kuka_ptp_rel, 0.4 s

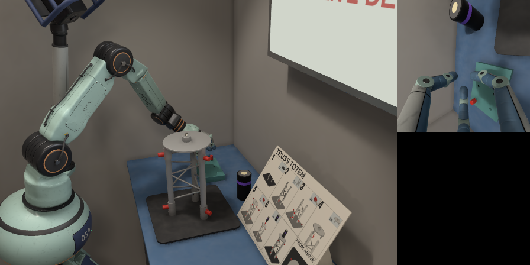R joints -53 34 108 -100 40 -33, 443 407 142, 74 7 -67, -67 18 -72, 28, tips 0 -22 146, 19 11 146, -19 11 146. Torso joints 235. Base. Camera 617 -1031 858, -14 91 -40, 99 13 -4

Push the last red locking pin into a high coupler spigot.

PTP_REL {A1 0.20, A2 0.49, A3 -1.10, A4 -0.51, A5 -1.71, A6 4.22}
GRIP(27.8)
SET_base({forward 0.3, left 0.2, turn_left -0.01})
